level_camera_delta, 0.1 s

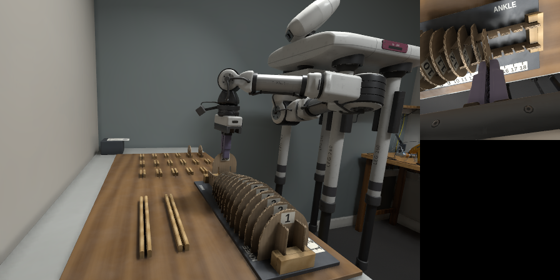R 55 145 652, -1 100 0, -31 0 95, 3. Base. Camera 286, 1 16 99, 100 -5 0

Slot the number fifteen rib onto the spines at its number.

R500504500500500500497 B500500500
